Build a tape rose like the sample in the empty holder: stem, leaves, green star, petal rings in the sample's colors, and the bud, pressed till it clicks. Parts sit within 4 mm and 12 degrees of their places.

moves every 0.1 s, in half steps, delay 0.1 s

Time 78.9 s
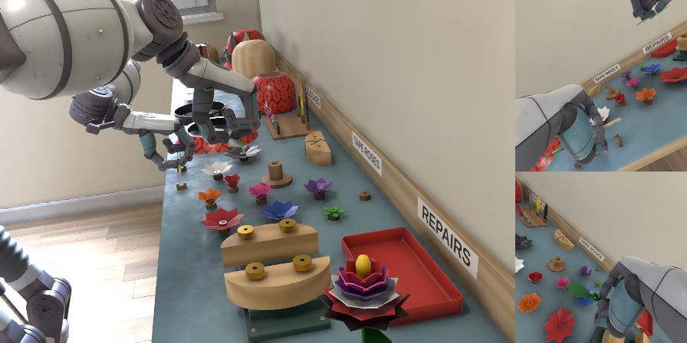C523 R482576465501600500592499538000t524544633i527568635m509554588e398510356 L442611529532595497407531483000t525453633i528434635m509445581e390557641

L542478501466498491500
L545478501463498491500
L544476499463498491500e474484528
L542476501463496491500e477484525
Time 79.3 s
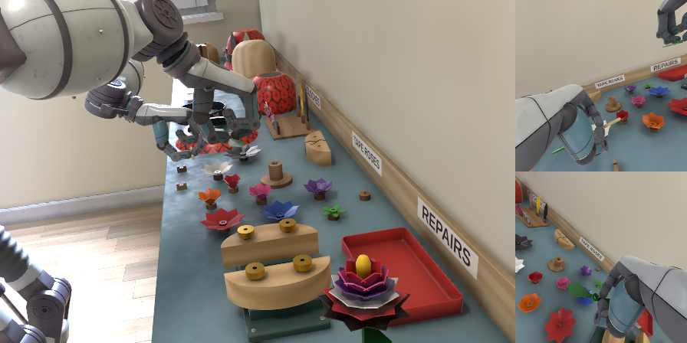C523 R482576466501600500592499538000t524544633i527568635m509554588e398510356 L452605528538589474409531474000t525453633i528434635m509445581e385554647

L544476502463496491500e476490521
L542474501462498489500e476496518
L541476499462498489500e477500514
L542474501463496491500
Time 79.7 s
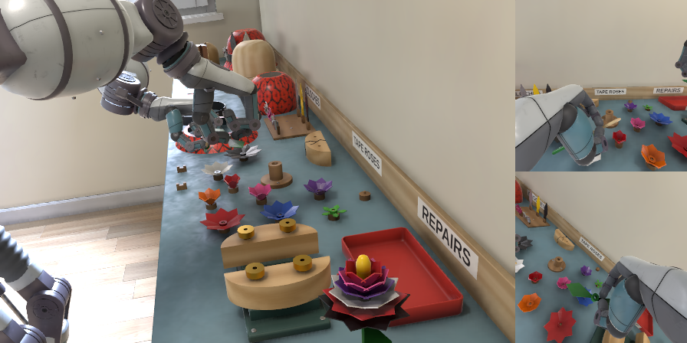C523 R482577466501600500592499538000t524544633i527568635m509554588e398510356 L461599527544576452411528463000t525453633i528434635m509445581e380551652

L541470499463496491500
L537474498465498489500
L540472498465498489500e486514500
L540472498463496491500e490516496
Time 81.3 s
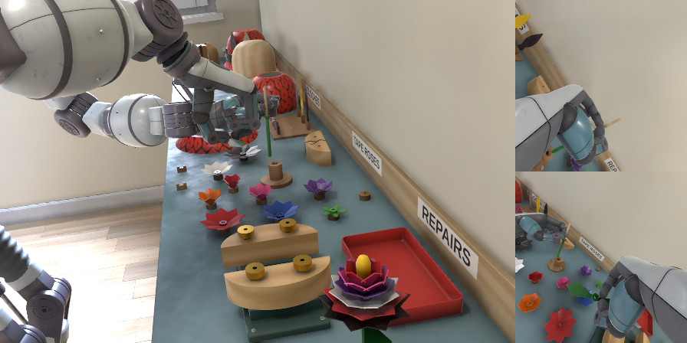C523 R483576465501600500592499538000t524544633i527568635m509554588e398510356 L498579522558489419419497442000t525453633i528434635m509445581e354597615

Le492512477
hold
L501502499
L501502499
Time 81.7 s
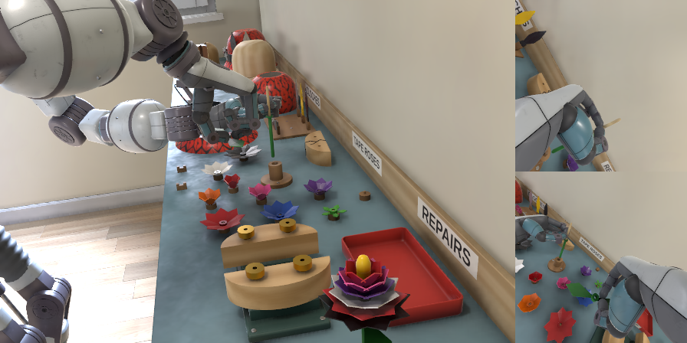C523 R482576466501600500592499538000t524544633i527568635m509554588e398510356 L499579522559486421420495441000t525453633i528434635m509445581e352601609

L501508501503500500500e493506490
L503518503504500499500
L501524501
L499522501e479518467
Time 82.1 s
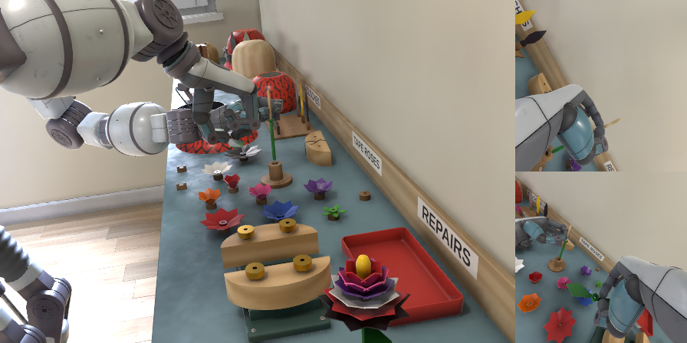C523 R482576466501600500592499538000t524544633i527568635m509554588e398510356 L499582522559487420420497441000t525453633i528434635m509445581e350603606

L500522500e478520460
L500526500e477520456
L500530500e474520447
L500530500e476520446
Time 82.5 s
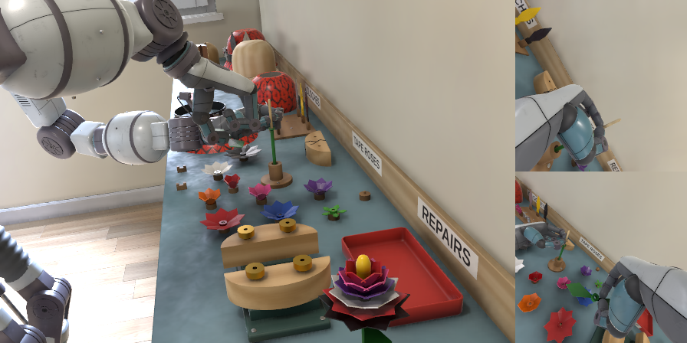C523 R482576466501600500592499538000t524544633i527568635m509554588e398510356 L499587522559487420420497441000t525453633i528434635m509445581e346606598

L500520500e484512466
Le495504489
L500500500
hold
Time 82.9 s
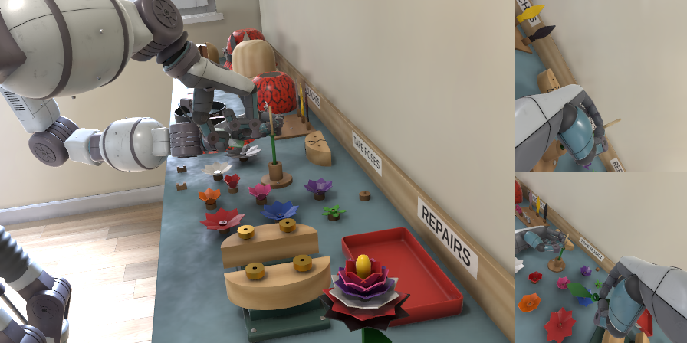C523 R483576465501600500592499538000t524544633i527568635m509554588e398510356 L499591522559487420420497441000t525453633i528434635m509445581e342609591

R500500503
R507498521499504501500 L500504500
R516498546497510503500 L500510500
R527498571496514504500 L501514501e492506477
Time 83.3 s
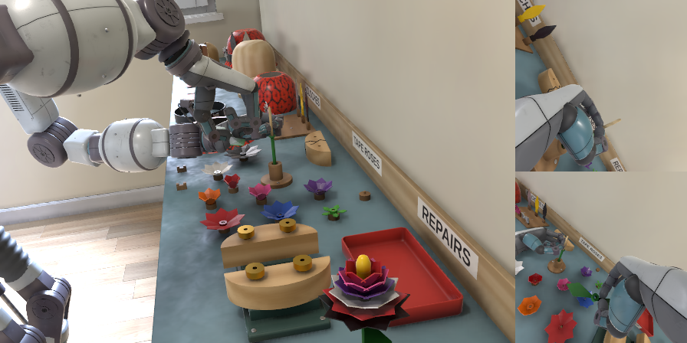C523 R483576468500600500593500536000t524544633i527568635m509554588e399511357 L499592522559487421420497440000t525453633i528434635m509445581e342609590

R532496591496518504500 L501512501t501498500i500502499e492506477
R535494600496520504500 Lt500499500i500501500e496504487
R535492600494520503500 L500502500t500501500i500499500
R535492600494520503500
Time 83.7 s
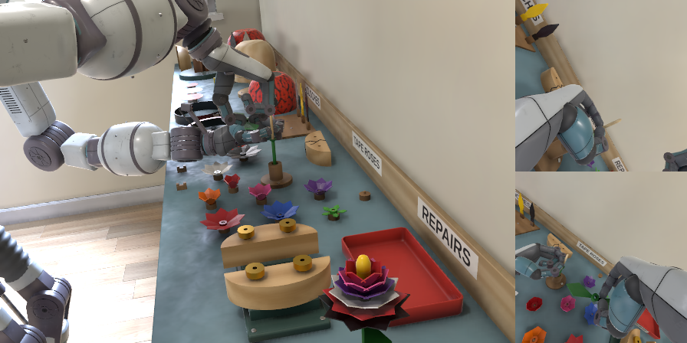C523 R490575488496600498597505523000t524544633i527568635m509554588e417514373 L499594522559487421420497440000t525454633i528434636m509445581e340611586

R533494601494522503500 Lt500501500i500499500
R533494598494520503500 Lt500502500i500497500m500500502
R532494591494518503500 L500500503t500506500i499492500m500501507
R524496571497514503500 L491498511t499509500i498489500m500500508
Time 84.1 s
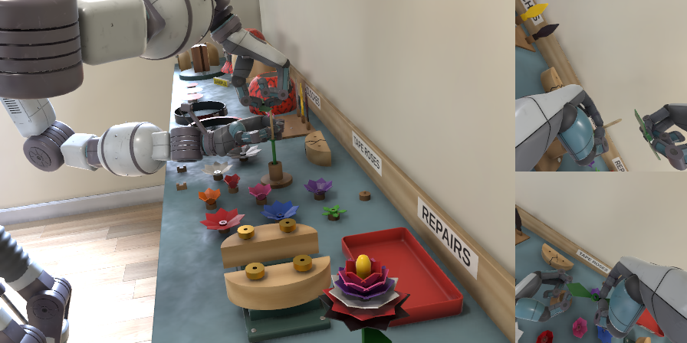C523 R498574509492600495599508508000t524544633i527568635m509554588e434516397 L499594522560487421420497440000t525455633i528431635m509445582e340611586

R515498550499510501500 L483496522t499509501i498490500m500500507
R507498524 L477496528t499505500m500500505e474498519
R501498507499502499500 L477496528t500501500i500498500e474498514
L478496526m500500502e476496518
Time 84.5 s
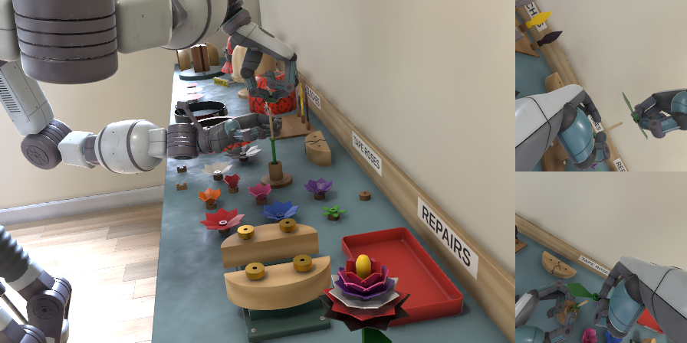C523 R501574518490599494599510501000t524544633i527568635m509554588e441516410 L496593527559487421420497440011t524464633i526420635m509446591e337610589

L481496527503502500500e481494529
L483496525510504502500e496480568
L487492524518506505500e516460612
L487484529525510506500m500500501e533438641
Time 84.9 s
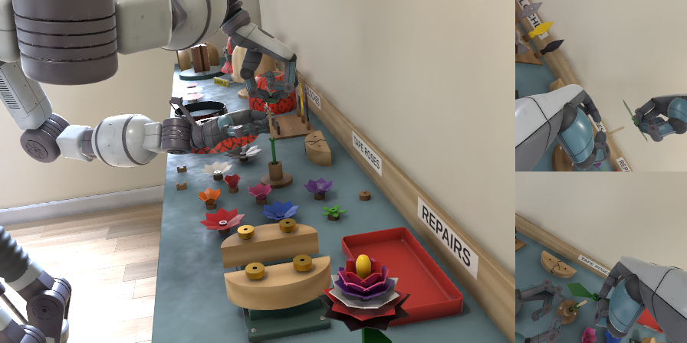C523 R500574518490599494600510501000t524544633i527568635m509554588e441516411 L492592532558492419419499442010t524464633i526420635m509446592e333608598

L484486532531512509500e538420652
L484484532534512509500e547402655
L482482531534512509500
L482482531535512511500
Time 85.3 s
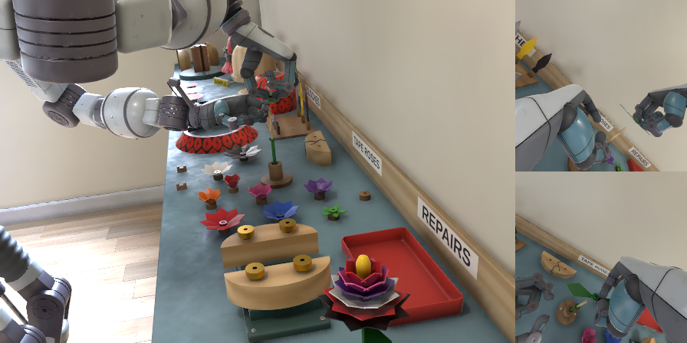C523 R501573518490599493600510501000t524544633i527568635m509554588e441515411 L488589538551514415414507449010t524464633i526420635m509446593e341592628

L484482532535512511500
L485482534535512511500
L484484532535512511500
L484482532534514509500
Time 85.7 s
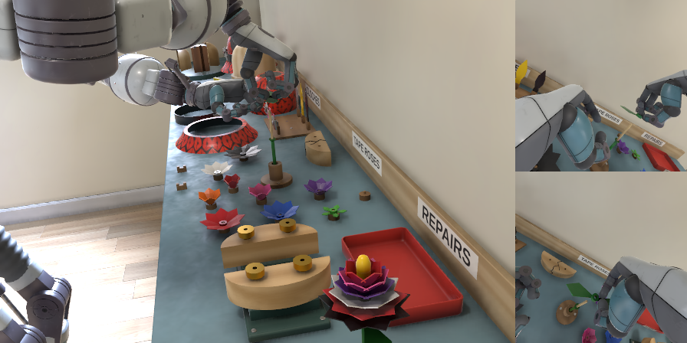C523 R501574518490599493600510501000t524544633i527568635m509554588e441516411 L484587545543539419410513459010t524464633i526420635m509446593e352566653

L484482532534514509500
L485482531535512511500e534386547
L484482527534512512500e530396537
L485484528534512512500e524412527
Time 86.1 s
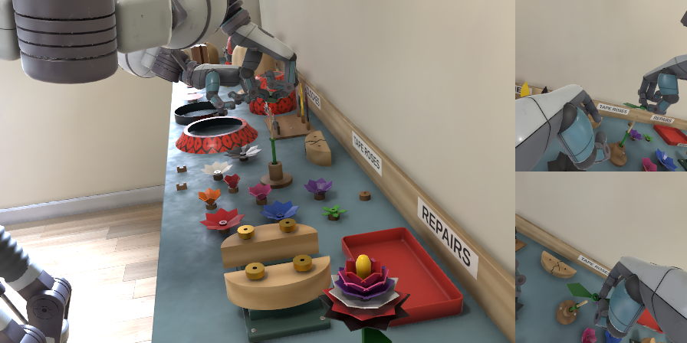C523 R501573518490599493600510501000t524544633i527568635m509554588e441515411 L480584552533562428406516470010t524464633i526420635m509446593e360542666

L482486528535512511500e518424522
L484484527534512509500
R500498500 L483484525532512511500
L483486525534512512500
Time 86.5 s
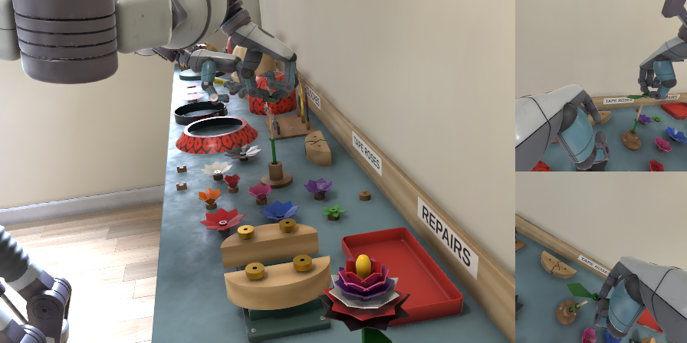C523 R501574518490599493600510501000t524544633i527568635m509554588e441515411 L476582558522580444403515482010t524464633i526420635m509446593e363526671

L484486524535514511500
L484486524535514511500
L481486524535512511500
L480486522534510509500
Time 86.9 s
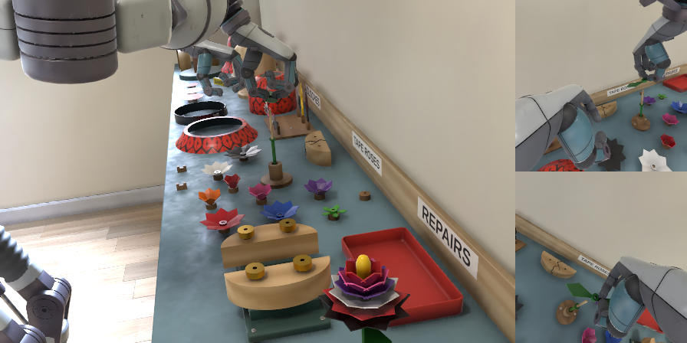C523 R501573518490599493600510501000t524544633i527568635m509554588e441515411 L471580565512593465401511495010t524464633i526420635m509446593e366517672

L481486521532512511500
L483486522532512511500e521476496
L483486519532510511500
L487490515527508508500
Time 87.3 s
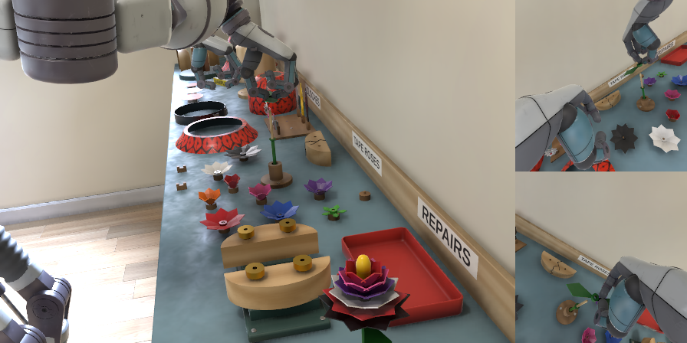C523 R501573518490599493600510501000t524544633i527568635m509554588e441515411 L467578571503599488400504505010t524464633i526420635m509446593e369513672

L490492510518506505500
L494496506510504504500
hold
hold
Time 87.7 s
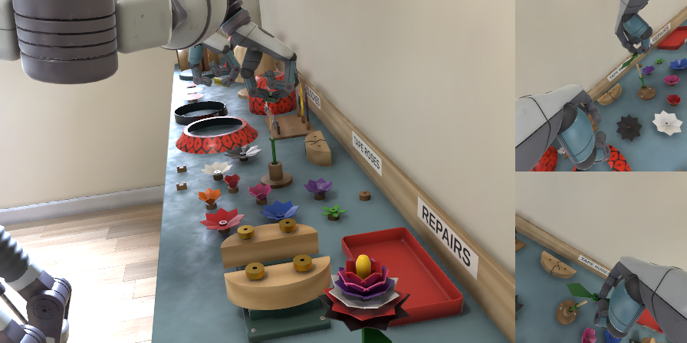C523 R501573518490599493600510501000t524544633i527568635m509554588e441516411 L465576573500600500400500510010t524464633i526420635m509446593e371511671

hold
hold
R497516503504500496500
R494532506507500493500
R494534506506500494500
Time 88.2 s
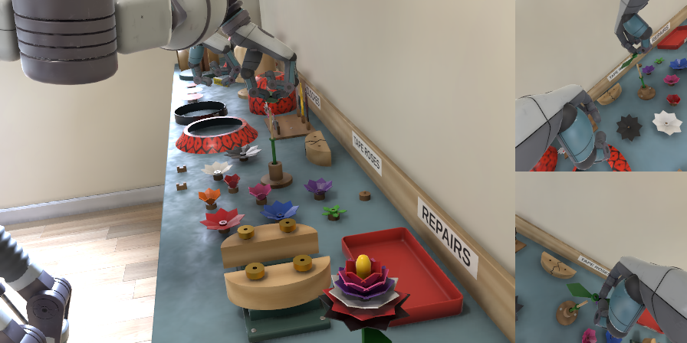C523 R501574519492600495600508501000t524544633i527568635m509554588e441516410 L465576573500600500400500509010t524464633i526420635m509446593e372511671

R499522501
R501516499
R503516497
R501514499
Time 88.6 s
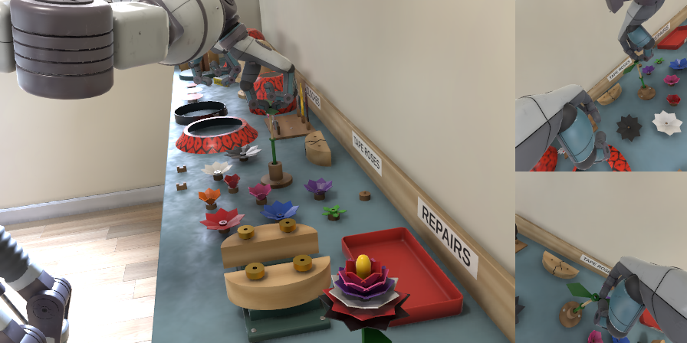C523 R500580519494600497600506501000t524544633i527568635m509554588e440520409 L465576573500600500400500509010t524464633i526420635m509446593e372511671

R501514499
R500520500
R500526500
R499534501
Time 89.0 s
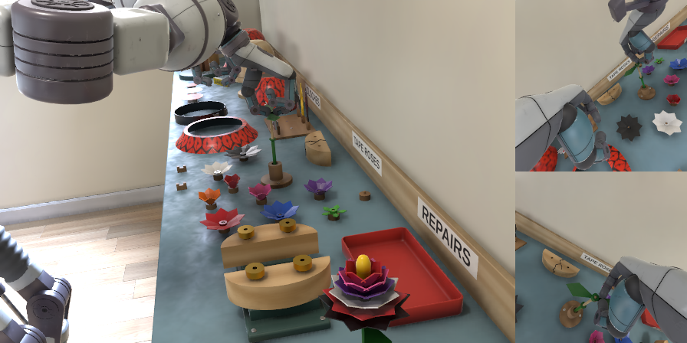C523 R500584519494600497600506501000t524544633i527568635m509554588e439522409 L465576573500600500400500509010t524464633i526420635m509446593e372511671

R500538500
R500540500
R500540500
R499536501
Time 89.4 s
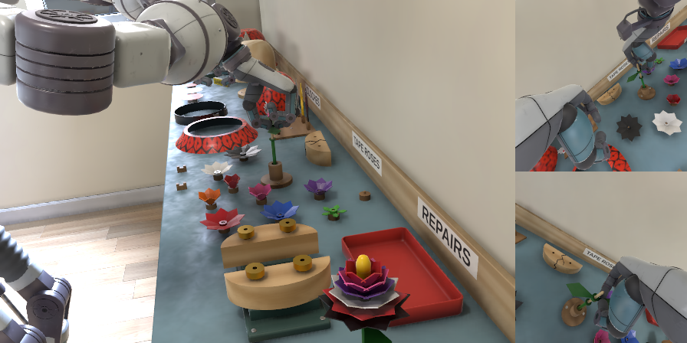C523 R500592519494600497600506501000t524544633i527568635m509554588e438525410 L465576573499600500400500509010t524464633i526420635m509446593e372511671

R499528501
R500514500
hold
hold
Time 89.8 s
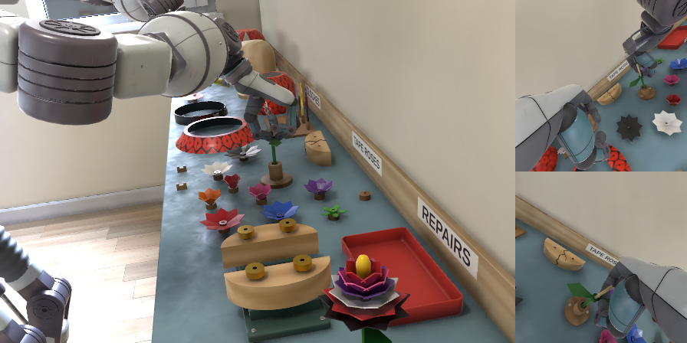C523 R500598519494600497600506501000t524544633i527568635m509554588e438528410 L465576573500600500400500509010t524464633i526420635m509446593e372511671

hold
Ri500499500
Rt501499500i500502500m500500501
Rt500496500i499507500m500500503
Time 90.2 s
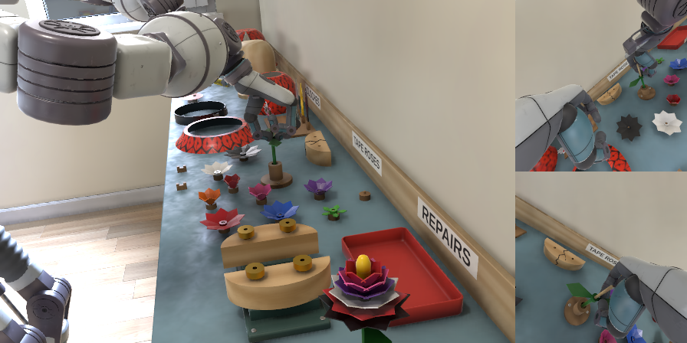C523 R500598519494600497600506501000t524544633i527568635m509554588e438528410 L465576573500600500400500509010t524464633i526420635m509446593e372511671

Rt500493501i499510500m500500504
Rt500494500i499509500
Rm500500502
Rt500499500
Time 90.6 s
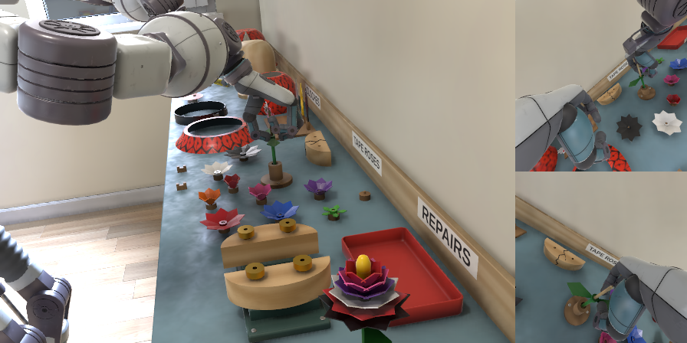C523 R500598519494600497600506501007t524538633i526578635m509554592e438528410 L465576573500600500400500509010t524464633i526420635m509446593e372511671

hold
hold
hold
hold
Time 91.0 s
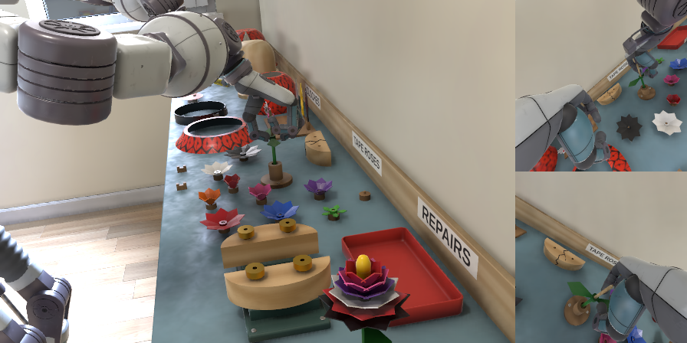C523 R500598519494600497600506501009t524537633i526580635m509554593e438528410 L465576573500600500400500509010t524464633i526420635m509446593e372511671

R500502500
hold
hold
R500496500
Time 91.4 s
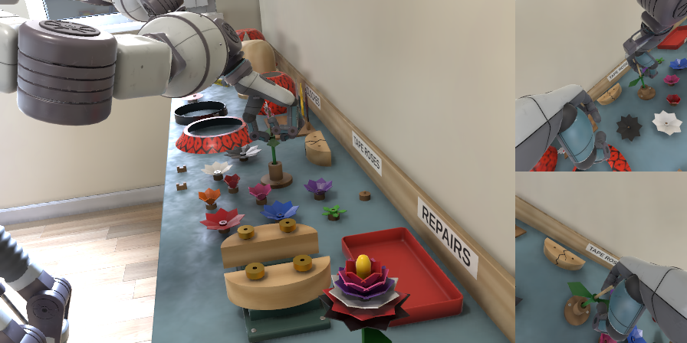C523 R500598519494600497600506501009t524537633i526580635m509554593e438528410 L465576573500600500400500509010t524464633i526420635m509446593e372511671

R500486494
R502474487500498500500
R506468477500494500500 L500500500
R513472462499486499500
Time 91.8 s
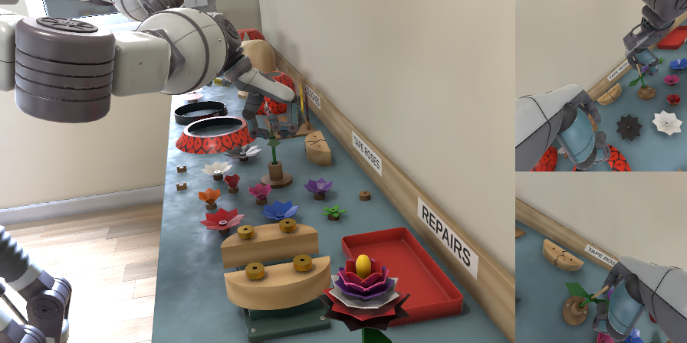C523 R500595518494600497600506502009t524537633i526580635m509554593e438527409 L465576573500600500400500509010t524464633i526420635m509446593e372511671

R528490440500478497500
R542510423500472497500t500498500i499501500
R550526416500468497500t500495500i499505500
R552534419500468497500t500492501i499508500 L501500499
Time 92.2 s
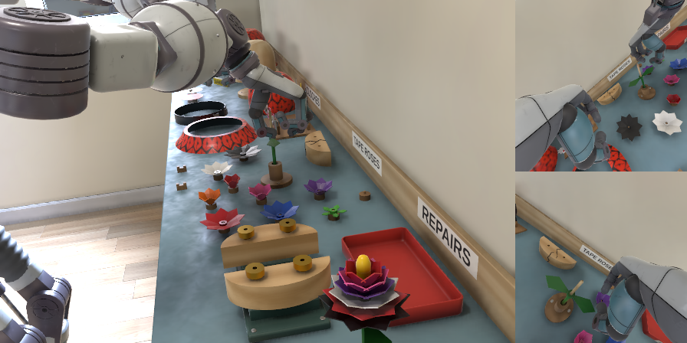C523 R506593506497600495599504517010t524537633i526580635m509554593e433522398 L465576573500600500400500509010t524464633i526420635m509446593e372511671

R554540420501468499500t500491500i499509500
R555542422501468499500
R557540420501468496500
R555540422501468496500
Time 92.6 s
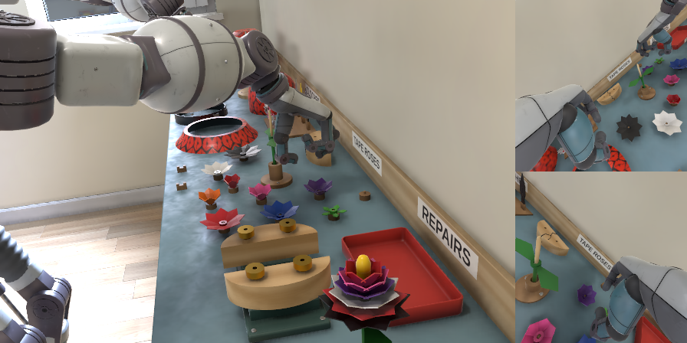C523 R518601488499600494591503540024t524527633i525590635m509554593e428522388 L465576573500600500400500509010t524464633i526420635m509446593e372511671

R552542430501470496500
R545546440501474496500
R528546462500482497500
R512540486e503510509
